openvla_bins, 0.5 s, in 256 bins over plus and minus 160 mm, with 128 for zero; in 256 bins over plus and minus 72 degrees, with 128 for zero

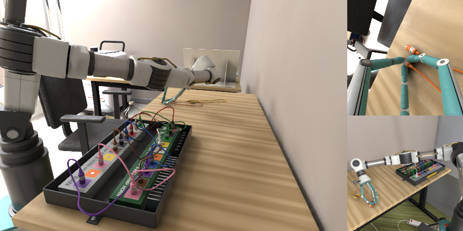R -48 -80 1133, -69 57 44, 66 75 7, 10, tips 0 -9 199, 11 5 199, -11 5 199. Base. Camera 346, 2 -93 -36

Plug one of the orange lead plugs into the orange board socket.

126 108 105 128 127 129 0 128 127 128 126 128 128 130 127 128 128 128 128
